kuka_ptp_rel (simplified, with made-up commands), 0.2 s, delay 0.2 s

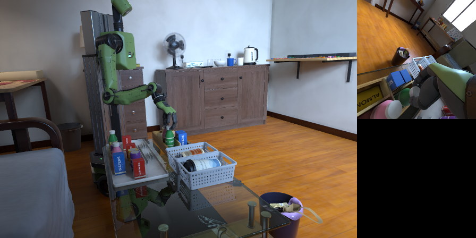R joints 9 18 98 -74 20, 523 -316 559, -4 -11 -99, 94 -33 -1, 23, tips 16 27 124, 24 65 125, 7 66 125, -10 43 56. Torso joints 477. Base. Camera 1033 -1430 903, -37 90 -24, 93 37 -4

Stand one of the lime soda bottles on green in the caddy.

PTP_REL {A1 0.02, A2 -0.01, A3 -0.28, A4 0.23, A5 -0.01}
GRIP(8.1)
